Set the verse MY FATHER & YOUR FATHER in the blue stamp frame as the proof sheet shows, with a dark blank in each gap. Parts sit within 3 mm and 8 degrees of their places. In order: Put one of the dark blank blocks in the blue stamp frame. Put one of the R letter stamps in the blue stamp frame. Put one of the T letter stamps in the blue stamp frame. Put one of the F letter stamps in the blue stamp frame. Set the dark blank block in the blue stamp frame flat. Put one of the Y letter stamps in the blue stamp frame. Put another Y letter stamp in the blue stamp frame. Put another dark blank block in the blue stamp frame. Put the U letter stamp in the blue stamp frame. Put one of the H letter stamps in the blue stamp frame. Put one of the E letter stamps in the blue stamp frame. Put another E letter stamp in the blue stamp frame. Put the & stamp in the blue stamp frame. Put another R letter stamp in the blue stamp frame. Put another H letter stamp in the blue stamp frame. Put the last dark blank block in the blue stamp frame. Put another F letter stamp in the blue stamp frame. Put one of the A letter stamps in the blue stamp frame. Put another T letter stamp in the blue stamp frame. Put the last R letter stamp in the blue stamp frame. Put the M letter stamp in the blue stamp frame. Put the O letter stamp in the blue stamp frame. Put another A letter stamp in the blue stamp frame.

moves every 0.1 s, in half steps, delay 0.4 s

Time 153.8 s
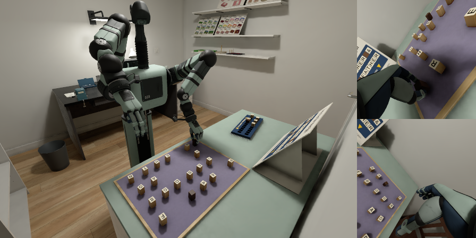C527 R467567366500600501566501425081t513490603i518589604m503590605r489590602e440493446 L523634441500600500441500580006t513474604i513447605m505464560r492466553e539529478

L505458507m500500498r500500498
L517446514500498500500
L541446527500496500500m500499498r500499498
L570456542500494500500
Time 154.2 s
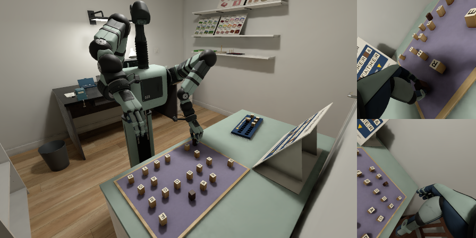C527 R467567366500600501566501425081t513490603i518589604m503590605r489590602e440493446 L523633441500600500441500580006t513474604i513447605m505463556r492466550e539529478

L594472557500492500500e578502630
L609488567500492500500e584526650
L615498571500492500500r500499499
L615500571500492500500
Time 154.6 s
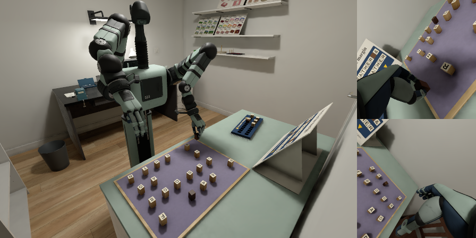C527 R467567366500600501566501425081t513490603i518589604m503590605r489590602e440493446 L527623443500600500440500580006t513474604i513447605m505463554r492466548e541521488

L613500571500492500500
L615498569500492500500
L615498567502492500500
L613500567502492500500e493566598
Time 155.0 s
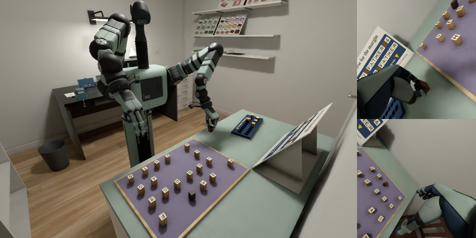C527 R467567366500600501566501425081t513490603i518589604m503590605r489590602e440493446 L549620456500600500435500576007t513474604i513447605m505463553r492465547e557524518

L615500567500492500500e489564583
L613500567500492498500e487554561
L613498567500492498500
L613498567500492500500
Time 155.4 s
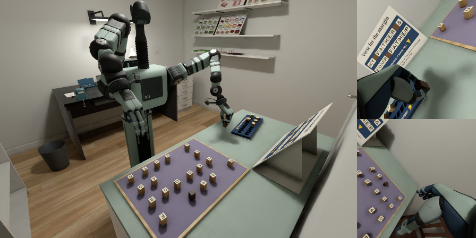C527 R467567367500600501566501425081t513490603i518589604m503590605r489590602e440493446 L574620470500600500431500572007t513474604i513447605m505463553r492464547e560536548

L613498567500492500500
L611496567502492498500
L607498564502490498500
L596500557500492498500
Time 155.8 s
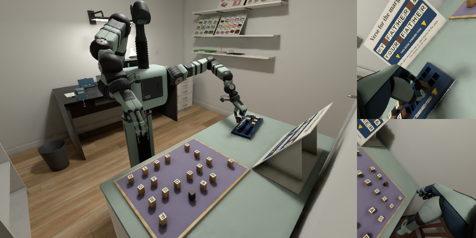C527 R468567367500600501566501425081t513490603i518589604m503590605r489590602e440493446 L599620485500600500426500568007t513474604i513447605m505463553r492464547e557548562

L579506547500494498500
L558510537500494498500
L534524522
L511536507
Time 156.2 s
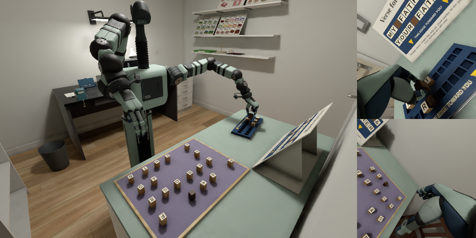C527 R467567367500600501566501425081t513490603i518589604m503590605r489590602e440493446 L623620499499600500423499563007t513474604i513447605m505463553r492464547e558548561

L500532502
L498520502
L496508500
hold
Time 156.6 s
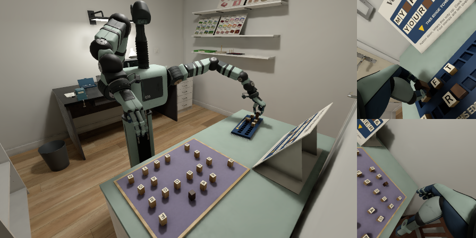C527 R468567367500600501566501425081t513490603i518589604m503590605r489590602e440493446 L636623507500600500420500560007t513474604i513447605m505463553r492464547e561547554

L496498500
hold
hold
hold
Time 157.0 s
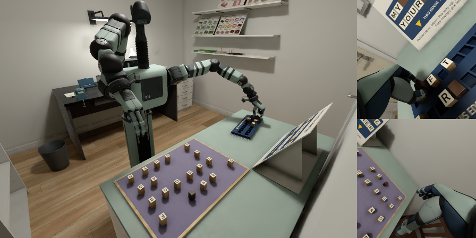C527 R467567367500600501566501425081t513490603i518589604m503590605r489590602e440493446 L637629507500600500420500560007t513474604i513447605m505463553r492464547e562549553

hold
L494496499
hold
hold
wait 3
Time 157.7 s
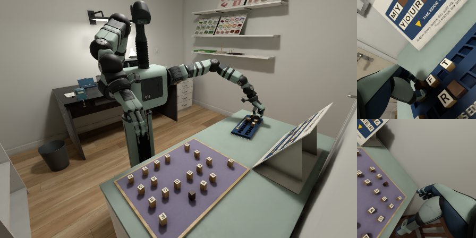C527 R467567367500600501566501425081t513490603i518589604m503590605r489590602e440493446 L637629506500600500420500560007t513474604i513447605m505463553r492464547e562549553

hold
L496498502
L498502502500498500500
L498506502500496500500
L498506500
L496508500
L498506500
L498506502
